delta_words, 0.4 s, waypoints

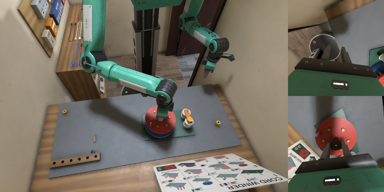R 88 706 358, 0 100 0, 19 0 98, 36. L 376 719 644, 0 100 0, -37 0 -93, 35. Base. Camera 851, 0 83 56, 100 0 0

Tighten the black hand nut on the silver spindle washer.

R right 0 ccw 34 open 10 L right 0 B500500500
